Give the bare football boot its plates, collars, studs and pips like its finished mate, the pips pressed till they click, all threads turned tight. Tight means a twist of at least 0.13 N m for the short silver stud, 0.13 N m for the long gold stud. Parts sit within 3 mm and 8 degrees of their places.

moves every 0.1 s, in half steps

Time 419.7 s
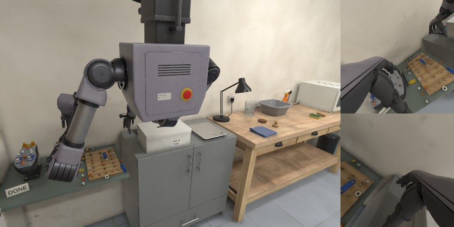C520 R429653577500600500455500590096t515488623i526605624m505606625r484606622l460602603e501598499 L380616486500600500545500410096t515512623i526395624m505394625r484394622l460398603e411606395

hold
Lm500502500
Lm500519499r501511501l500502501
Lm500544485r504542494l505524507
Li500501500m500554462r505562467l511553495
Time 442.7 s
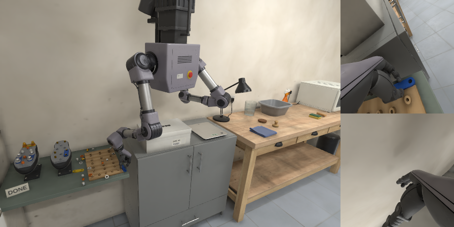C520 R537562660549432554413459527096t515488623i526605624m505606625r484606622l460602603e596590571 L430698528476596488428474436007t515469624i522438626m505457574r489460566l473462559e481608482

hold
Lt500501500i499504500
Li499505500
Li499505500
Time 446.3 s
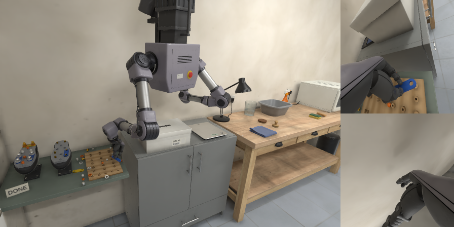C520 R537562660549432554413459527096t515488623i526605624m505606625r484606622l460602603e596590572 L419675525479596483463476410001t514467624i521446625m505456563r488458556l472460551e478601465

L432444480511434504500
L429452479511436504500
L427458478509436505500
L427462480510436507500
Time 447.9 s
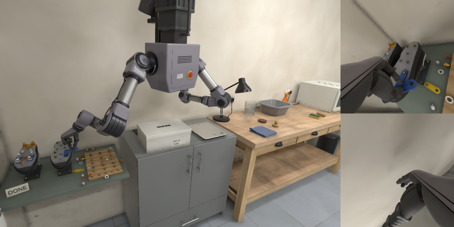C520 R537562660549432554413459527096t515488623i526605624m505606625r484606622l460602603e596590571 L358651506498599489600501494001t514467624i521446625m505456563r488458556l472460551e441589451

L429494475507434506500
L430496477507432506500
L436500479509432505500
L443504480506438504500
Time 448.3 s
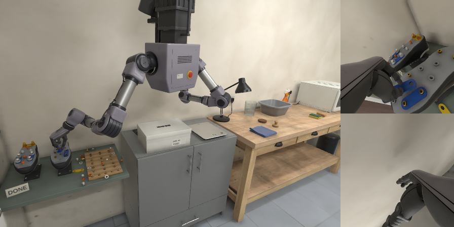C520 R537562660549432554413459527096t515488623i526605624m505606625r484606622l460602603e596590571 L343650502498600496591504541001t514467624i521446625m505456563r488458556l472460551e434595462

L457506482503448503500
L472508491503462503500
L484510494503474501500
L492510497501484502500
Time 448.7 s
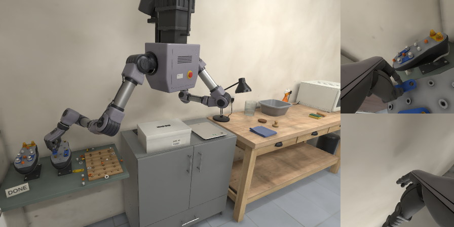C520 R537562660549432554413459527096t515488623i526605624m505606625r484606622l460602603e596590571 L338652500498600498578503563001t514467624i521446625m505456563r488458556l472460551e428599472

L497506499500492500500
hold
hold
hold
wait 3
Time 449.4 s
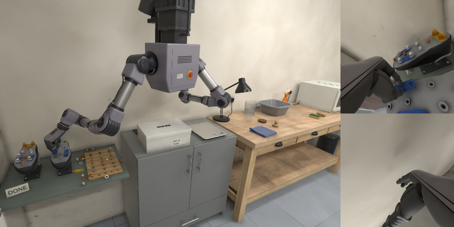C520 R537562660549432554413459527096t515488623i526605624m505606625r484606622l460602603e596590571 L337652500498600498576503564001t514467624i521446625m505456563r488458556l472460551e428600474

L501506497506500504500
L502512495512500508500
L502512495511500506500
L499508498
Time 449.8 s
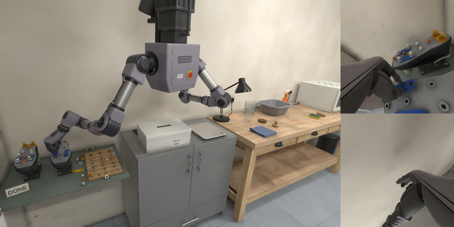C520 R537562660549432554413459527096t515488623i526605624m505606625r484606622l460602603e596590571 L338654499494600504576502565001t514467624i521446625m505456563r488458556l472460551e430599470

L498508501
L500510500
L500510500
L500508500
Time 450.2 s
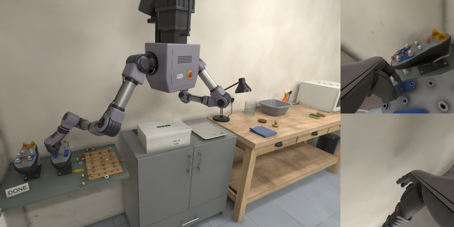C520 R537562660549432554413459527096t515488623i526605624m505606625r484606622l460602603e596590571 L337656499494600504576502565001t514467624i521446625m505456563r488458556l472460551e430599471

L500508500
L500508500
hold
hold
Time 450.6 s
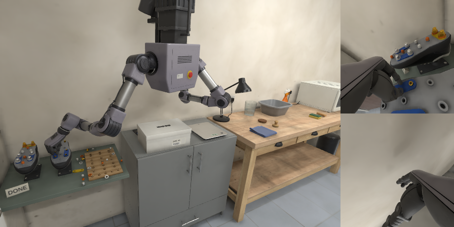C520 R537562660549432554413459527096t515488623i526605624m505606625r484606622l460602603e596590571 L337658499494600504576502565001t514467624i521446625m505456563r488458556l472460551e430600472

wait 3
Lt502490497i499512495
Lt502495499i500504498m500500504r500501504l500501503
Lt501500500i500495499m500501509r500502508l501503506
Lt501502500i501492500m500500508r500501507l501503506
Lt501503501i501491501m500500506r500501506l500501505
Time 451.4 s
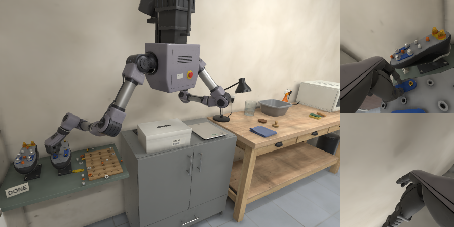C520 R537562660549432554413459527096t515488623i526605624m505606625r484606622l460602603e596590571 L337658499494600504576502565002t515467624i521444624m505457569r489460562l473463555e430600472

Lt500502501i500495501m500500504l500499503
Lm500500502
hold
L500496500
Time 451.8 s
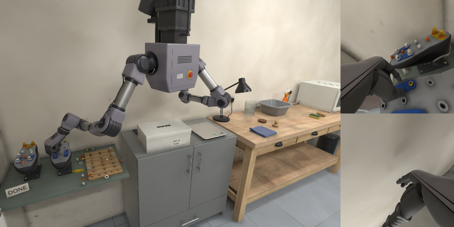C520 R537562660549432554413459527096t515488623i526605624m505606625r484606622l460602603e596590571 L337658499494600504576502565008t515469625i522437626m505456574r489460566l473462559e430600472

L502488499
L506482504503492501500
L517480512507480501500
L535480530515468504500
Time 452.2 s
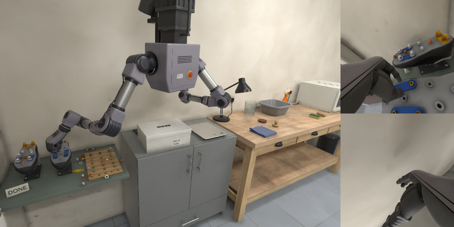C520 R537562660549432554413459527096t515488623i526605624m505606625r484606622l460602603e596590571 L340654501492599507570500572008t515469625i522437626m505456574r489460566l473462559e430599471

L557482549522456505500
L570492558525448506500
L568500559526444508500
L561510554523442507500i500501500
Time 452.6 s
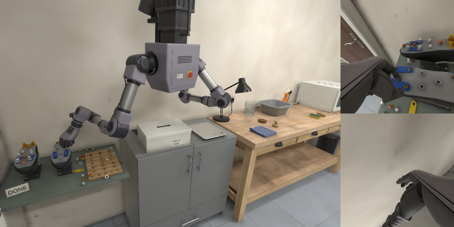C520 R537562660549432554413459527096t515488623i526605624m505606625r484606622l460602603e596590571 L353652513481596520538488592008t515469625i522437626m505456574r489460566l473462559e438605478

L553522544520442506500
L542540540515442504500
L532560538510440502500
L525578537502442499500
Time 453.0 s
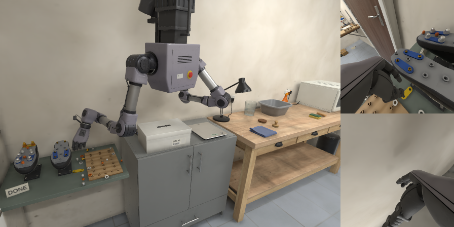C520 R537562660549432554413459527096t515488623i526605624m505606625r484606622l460602603e596590571 L361662522469593518496480598007t515469625i522438626m505456574r489460566l473462559e445612493

L518596531497448497500
L514604520490456493500
L511606510487464491500
L512594501485472491500
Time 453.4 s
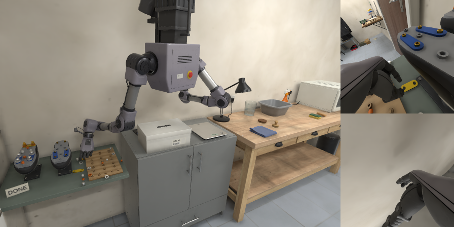C520 R537562660549432554413459527096t515488623i526605624m505606625r484606622l460602603e596590571 L364684525471596502466488593007t515469625i522438626m505456574r489460566l473462559e440612512

L512568492488482492500
L511546486490490493500
L508528490493494494500
L506514493
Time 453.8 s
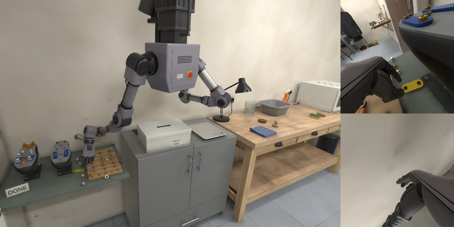C520 R537562660549432554413459527096t515488623i526605624m505606625r484606622l460602603e596590571 L366693523474596494459495591007t515469625i522438626m505456574r489460566l473462559e434609521

L501506497
L501502497
hold
hold
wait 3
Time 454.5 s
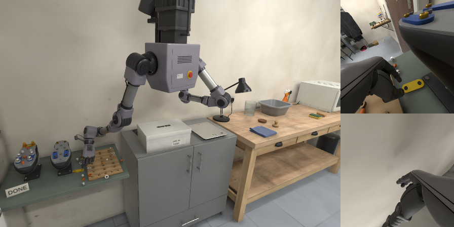C520 R537562660549432554413459527096t515488623i526605624m505606625r484606622l460602603e596590571 L367693523475597493459495591007t515469625i522438626m505456574r489460566l473462559e434609521

L500496504502510490500
L502490510504524480500
L504488514507540471500
L509490516508550464500
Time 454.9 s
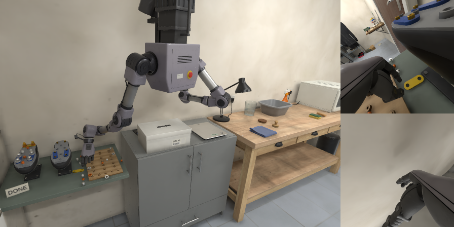C520 R537562660549432554413459527096t515488623i526605624m505606625r484606622l460602603e596590571 L367692525487599499474497596007t515469625i522438626m505456574r489460566l473462559e434610520

L511490515509552461500
L511490515510554463500
L513492514510554463500
L513492514510554463500
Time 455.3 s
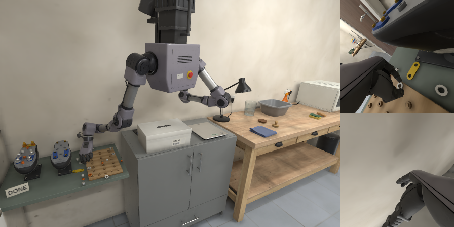C520 R537562660549432554413459527096t515488623i526605624m505606625r484606622l460602603e596590571 L371690528516598505512492599007t515469625i522438626m505456574r489460566l473462559e435610518

L512490512510554465500
L513490509511556466500
L514490507511558466500
L514490507509556467500
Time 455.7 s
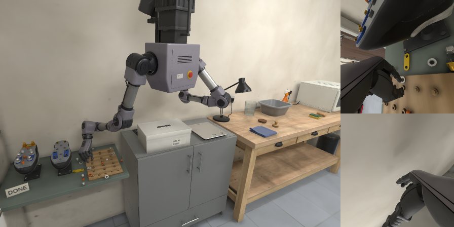C520 R537562660549432554413459527096t515488623i526605624m505606625r484606622l460602603e596590571 L375687530542591500547477585007t515469625i522438626m505456574r489460566l473462559e436610516

L513490505509556467500
L513490505509556467500
L512490501509558467500
L509490500510560469500
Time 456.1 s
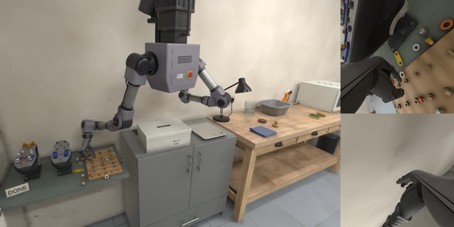C520 R537562660549432554413459527096t515488623i526605624m505606625r484606622l460602603e596590571 L378685530560578484570458558007t515469625i522438626m505456574r489460566l473462559e436611516

L508488499511560471500
L510488498509558472500
L507490497509558472500
L505490498511558471500
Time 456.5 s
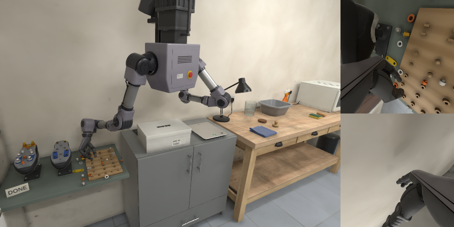C520 R537562660549432554413459527096t515488623i526605624m505606625r484606622l460602603e596590571 L380682529564567462576439521007t515469625i522438626m505456574r489460566l473462559e436611514

L502490495509560472500
L501490493510560474500
L499490494510562474500
L497490493511562475500
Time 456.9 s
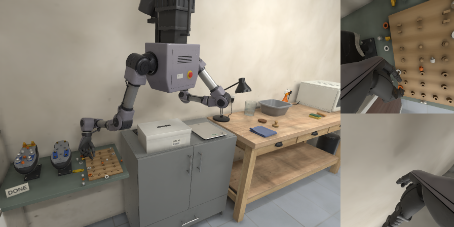C520 R537562660549432554413459527096t515488623i526605624m505606625r484606622l460602603e596590571 L380679527554559440564425484007t515469625i522438626m505456574r489460566l473462559e436611514

L495492494509562476500
L493494494509562476500
L491494495509562476500
L489494496510562478500
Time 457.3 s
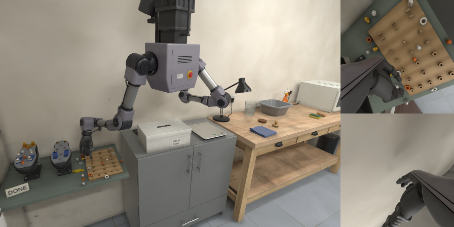C520 R537562660549432554413459527096t515488623i526605624m505606625r484606622l460602603e596590571 L378678525536556425540418458007t515469625i522438626m505456574r489460566l473462559e436611513

L489496496510562478500
L488496497511562480500
L484496498509564481500
L482498499509562481500
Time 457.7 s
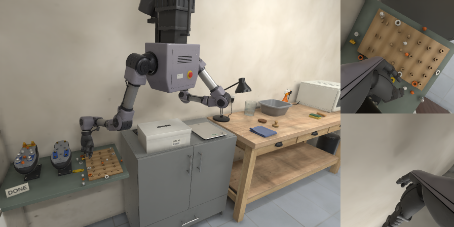C520 R537562660549432554413459527096t515488623i526605624m505606625r484606622l460602603e596590571 L374677524504559419499419441007t515469625i522438626m505456574r489460566l473462559e436611512

L482500504509564481500
L482500504508564483500
L484502507509562485500
L484502507510562484500
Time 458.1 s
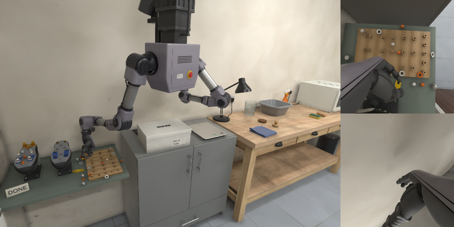C520 R537562660549432554413459527096t515488623i526605624m505606625r484606622l460602603e596590571 L369677526475565428461426446007t515469625i522438626m505456574r489460566l473462559e436611512

L482502508509564485500
L483504510509562485500
L488506512508550488500
L489504509506538493500
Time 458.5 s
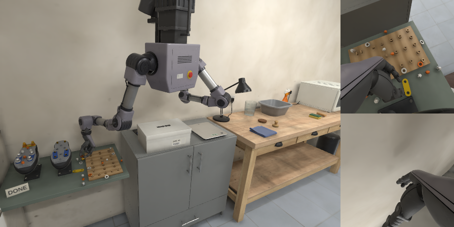C520 R537562660549432554413459527096t515488623i526605624m505606625r484606622l460602603e596590571 L365679529455573448434434465007t515469625i522438626m505456574r489460566l473462559e436611511

L492504506503526497500
L497502503501516497500
L499500503501508497500
hold
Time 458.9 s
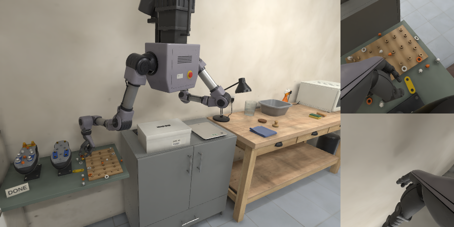C520 R537562660549432554413459527096t515488623i526605624m505606625r484606622l460602603e596590571 L364679530450575456428436474007t515469625i522438626m505456574r489460566l473462559e436611511

hold
hold
B499501499
B497505494
B492512484
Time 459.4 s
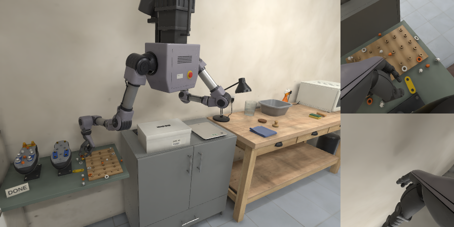C520 R538562659549432554413459527096t515488623i526605624m505606625r484606622l460602603e596590570 L364679530450575457427437474007t515469625i522438626m505456574r489460566l473462559e435611511

B485521472
B479529461
B474538450
B471544442
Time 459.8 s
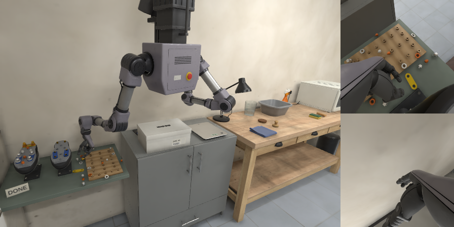C520 R548562641555432548416459537096t515488623i526605624m505606625r484606622l460602603e596590546 L361679532446575462425436482007t515469625i522438626m505456574r489460566l473462559e430611505

B467550434
B465553430
B464556427
B464557426
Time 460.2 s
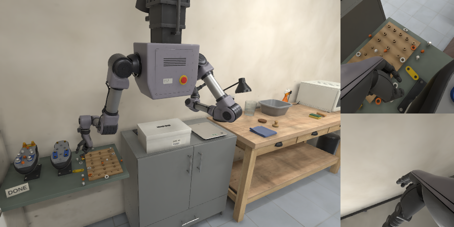C520 R562562604563432536426459553096t515488623i526605624m505606625r484606622l460602603e589590502 L356679536439575474423436498007t515469625i522438626m505456574r489460566l473462559e418611495

B464557426
B464555427
B466552430
B469547437
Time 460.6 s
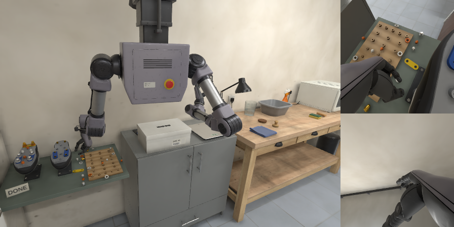C520 R567562568569432523437459566096t515488623i526605624m505606625r484606622l460602603e572590457 L352679540435575486424436513007t515469625i522438626m505456574r489460566l473462559e404611488

B473540447
B477533456
B482526465
B488518476
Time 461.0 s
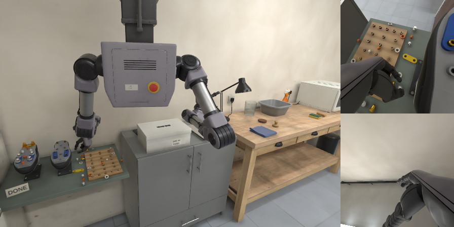C520 R566562537572432512449459576096t515488623i526605624m505606625r484606622l460602603e556590431 L349679545434575497427436525007t515469625i522438626m505456574r489460566l473462559e394611485

B495508489
hold
hold
hold
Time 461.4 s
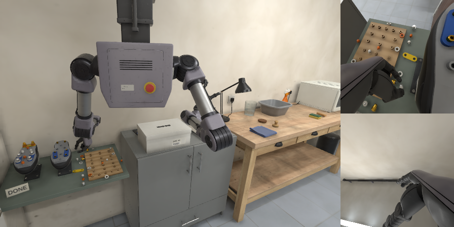C520 R566562534572432510451459577096t515488623i526605624m505606625r484606622l460602603e554590428 L349679546434575498427437526007t515469625i522438626m505456574r489460566l473462559e392611485

hold
hold
L508494488492512494500
L518490477483524490500
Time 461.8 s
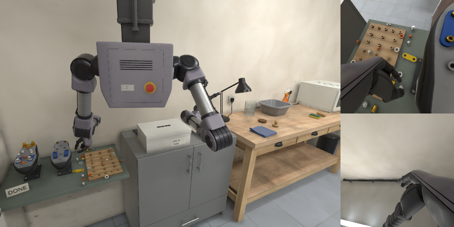C520 R566562534572432510451459577096t515488623i526605624m505606625r484606622l460602603e554590428 L350679545435576499427438530007t515469625i522438626m505456574r489460566l473462559e392611485

L527496466477536484500
L535506459471542477500
L538518454469546472500
L538526454470546470500
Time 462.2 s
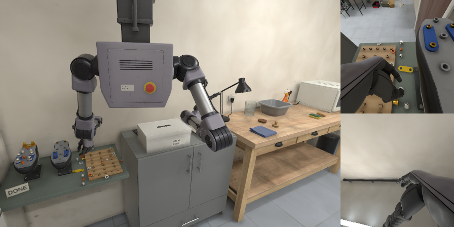C520 R566562534572432510451459577096t515488623i526605624m505606625r484606622l460602603e553590428 L357680537448585501433458561007t515469625i522438626m505456574r489460566l473462559e395612483

L540536453469546467500
L540542455470542466500
L532542462476532471500
L524540469483522476500
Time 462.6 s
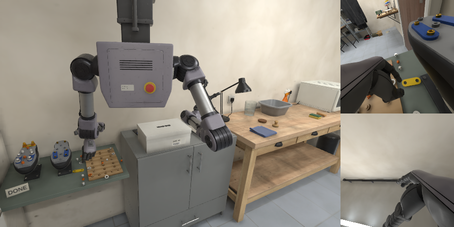C520 R566562534572432510451459577096t515488623i526605624m505606625r484606622l460602603e553590428 L366688527469595495449487585007t515469625i522438626m505456574r489460566l473462559e399612485

L513530477489514486500
L506520487495508493500
L503512495497504496500
hold
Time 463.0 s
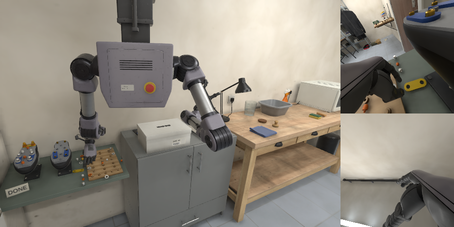C520 R566562534572432510451459577096t515488623i526605624m505606625r484606622l460602603e553590428 L368694524475597492455496589007t515469625i522438626m505456574r489460566l473462559e399611487

L500500500
hold
hold
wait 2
L487508494500502500500
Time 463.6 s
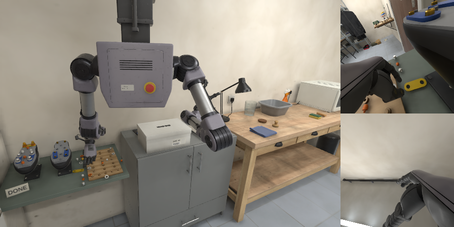C520 R566562534572432510451459577096t515488623i526605624m505606625r484606622l460602603e553590428 L368694524475597492455496589007t515469625i522438626m505456574r489460566l473462559e399611487

L477516487500504500500
L474518485500506500500
L479518488500506500500
L487516494
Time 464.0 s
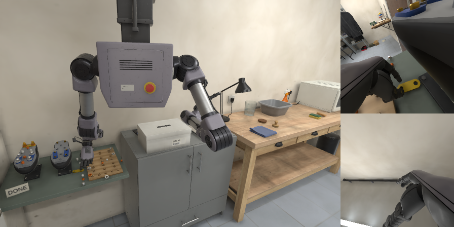C520 R565562534572432510451459577096t515488623i526605624m505606625r484606622l460602603e553590428 L363697521475597492458496591007t515469625i522438626m505456574r489460566l473462559e397611488

L495514497
L497512501
L500508500
hold
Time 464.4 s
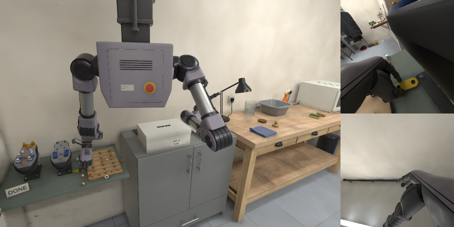C520 R565562534572432510451459577096t515488623i526605624m505606625r484606622l460602603e553590428 L362700521475597493458496591007t515469625i522438626m505456574r489460566l473462559e397610489

hold
Lt500498500
Lt500494500
hold
Lt500494500
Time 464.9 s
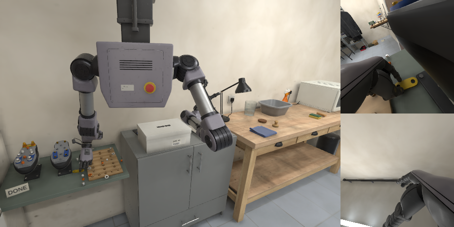C520 R565562534572432510451459577096t515488623i526605624m505606625r484606622l460602603e553590428 L362699521475597493458496591003t515465625i522437626m505456574r489460566l473462559e397611489

Lt500494500
Lt500493500
Lt500496499i500502500
Lt500493497i499508498m500500499r500500499
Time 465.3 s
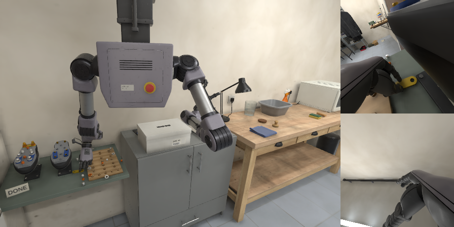C520 R565562534572432510451459577096t515488623i526605624m505606625r484606622l460602603e553590428 L362699521475597493458496591000t515461625i522437626m505456574r489460566l473462559e397611489

Lt501488495i499513496m500500497r500500497l500500497
Lt501486494i499516494
Lt501487495m500500497r500500497
Lm500500497r500500497l500500498
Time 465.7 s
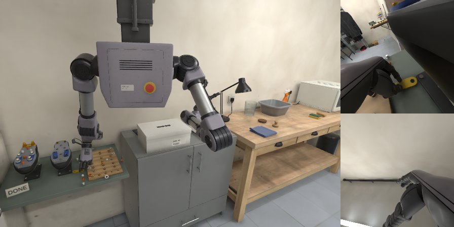C520 R565562534572432510451459577096t515488623i526605624m505606625r484606622l460602603e553590428 L362699521475597492458496591000t515459624i522438626m505456570r489460562l473462556e397611489

Lm500500497r500500497l500500498
Lm500500497r500500497l500500498
Lm500500497r500499497l500499498
hold
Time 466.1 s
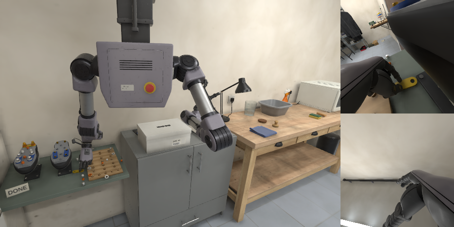C520 R565562534572432510451459577096t515488623i526605624m505606625r484606622l460602603e553590428 L362699521475597493458496591000t515459624i522438626m505456566r489460558l473462554e397611489

L503502499m500500497r500499498l500499498
L503498499
L503492499
L503484504502500501500t502489496i499513495m500499498r500499499l500499499
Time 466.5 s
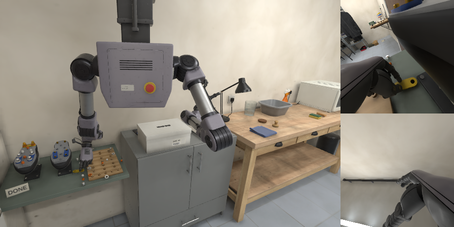C520 R566562534572432510451459577096t515488623i526605624m505606625r484606622l460602603e553590428 L363698521475597493458496591000t514459624i522439626m505456564r488459557l473461552e397611488

L504470520510498503500t502493498i499509497
L506458538521496508500t502495498i500507498m500499500r500499500
L509438551532484516500
L511420556541472522500t502493498i500508498
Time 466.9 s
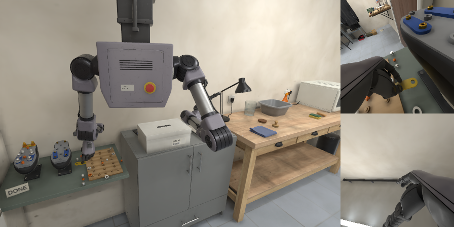C520 R566562534572432510451459577096t515488623i526605624m505606625r484606622l460602603e553590428 L364687530467594508452476585000t514460624i522439626m505455563r488458557l472460551e398613481

L509418546542460524500t501491497i499509497
L506424534538452523500t502489496i499511496
L503432521535446519500t502488496i499512496r500499499
L502438514534444516500t503487495i499513495m500500499
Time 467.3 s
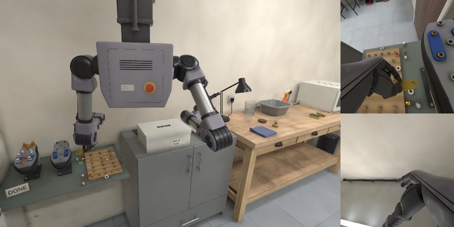C520 R566562534572432510451459577096t515488623i526605624m505606625r484606622l460602603e553590428 L364671537448583517433447553000t514460624i522440626m505455563r488457556l472460551e399614471

L499446506532442513500t503486495i499514495
L498452504531440510500
L496458500530440508500
L492464498527440504500
